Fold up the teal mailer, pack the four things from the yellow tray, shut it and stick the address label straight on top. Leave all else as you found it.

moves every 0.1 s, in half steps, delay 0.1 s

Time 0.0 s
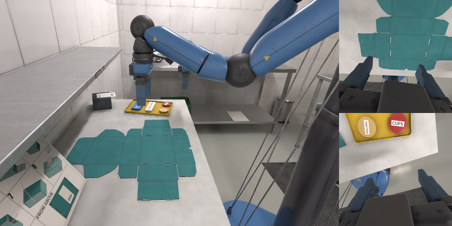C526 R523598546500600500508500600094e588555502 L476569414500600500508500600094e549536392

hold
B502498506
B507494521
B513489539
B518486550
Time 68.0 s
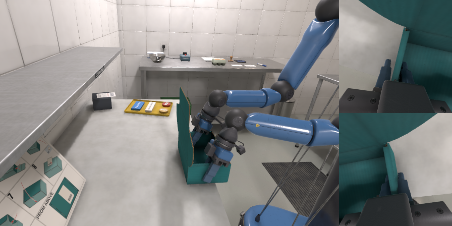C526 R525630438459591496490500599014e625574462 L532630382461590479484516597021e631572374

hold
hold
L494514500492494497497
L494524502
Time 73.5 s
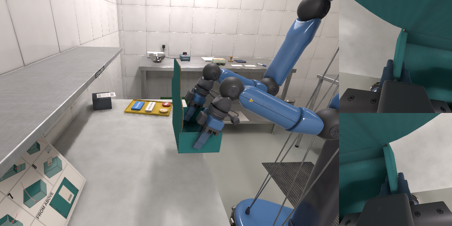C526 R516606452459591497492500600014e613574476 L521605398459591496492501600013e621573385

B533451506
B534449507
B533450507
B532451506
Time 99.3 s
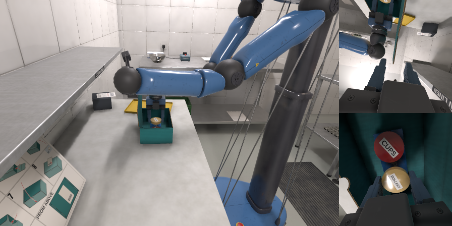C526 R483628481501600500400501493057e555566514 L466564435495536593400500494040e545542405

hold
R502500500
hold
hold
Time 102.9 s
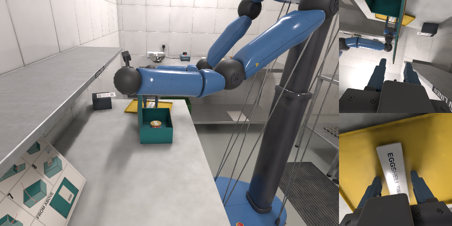C526 R471635545501600500401500514064e549566539 L466564435495536593400500494040e545542405

R502500500500500500475
hold
hold
hold
hold
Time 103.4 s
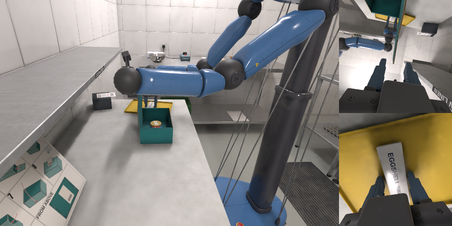C526 R471635545501600500401500514045e550566539 L466564435495536593400500494040e545542405

hold
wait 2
R503456496500500500497
R506416487500496500500
R519412464500486500500
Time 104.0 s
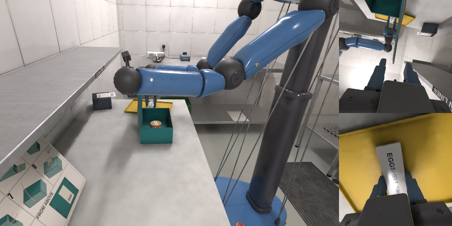C526 R471631545501600500401501514042e550567538 L466564435495536593400500494040e545542405

R532428440500476500500
R536440426500474500500
R533450418500476500497
R522470408500484498500
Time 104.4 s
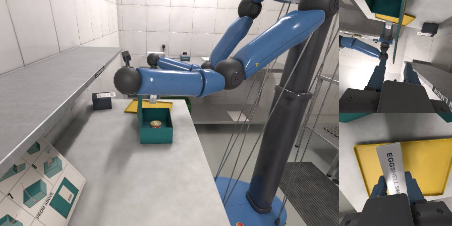C526 R477615534500600501400500499041e555570534 L466564435495536593400500494040e545542405

R513488403 L500500500
R509494400498500500500
R507496398
R507496398
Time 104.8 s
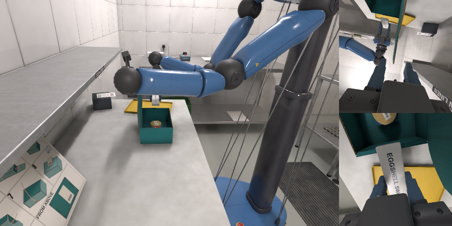C526 R480611512500600501400500493041e557570527 L466564435495536593400500494040e545542405

R509494400
R509494400
R509498400
R506512408
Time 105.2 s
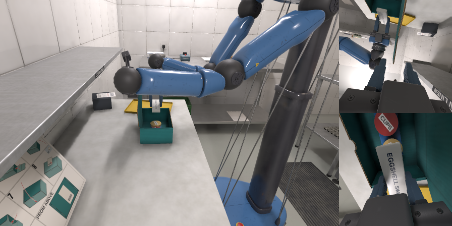C526 R482610490500600501400500493041e555568518 L466564435495536593400500494040e545542405

R504532420
R504558452
R502574484
R502566500
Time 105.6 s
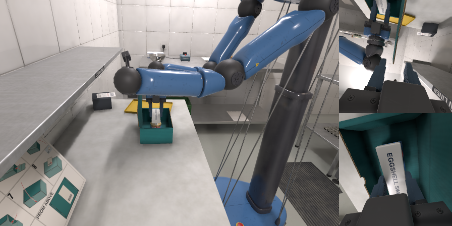C526 R483617473500600501400500493041e553565511 L466564435495536593400500494040e545542405

R500544502500500500513
R500522502
hold
hold
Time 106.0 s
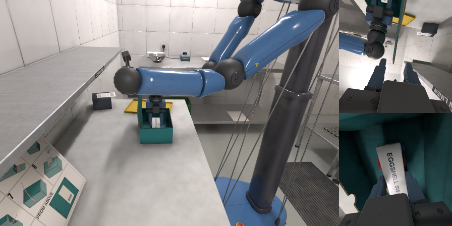C526 R483628473501600501400501493051e553564510 L466564435495536593400500494040e545542405

hold
hold
hold
R500458500
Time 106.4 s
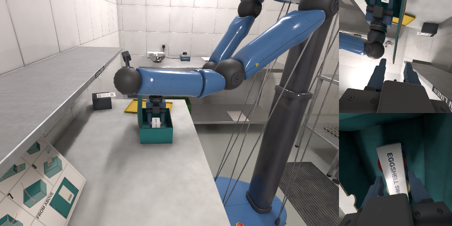C526 R483628473500600501400500493054e553565510 L466564435495536593400500494040e545542405

R500416502
R501404508
R501410522496500499497
R498428544486500500500
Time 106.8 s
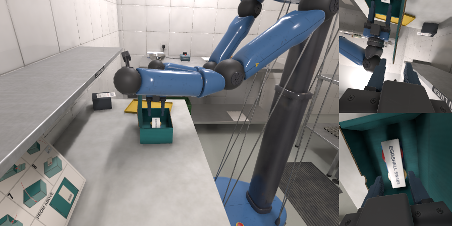C526 R483611474500600500400500493054e553565511 L466564435495536593400500494040e545542405

R497448566474500499500
R497462580468498500500
R497468586467498504497
R497472586469500506497
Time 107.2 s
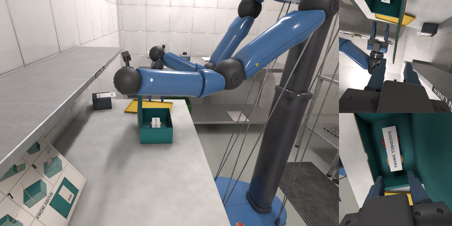C526 R482600489499598480400498492049e555568520 L466564435495536593400500494040e545542405

R497472584471500506497
R497472584471498504497
R493472582471496504497
R480472572469498502497
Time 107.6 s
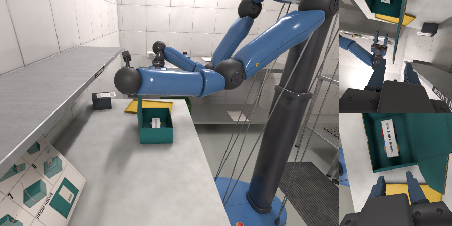C526 R482594508495591458401492493043e558571533 L466564435494536593400500494040e545542405

R466472558470498500497
R453474538471498494500
R443478521469500488500
R436478510469502488500
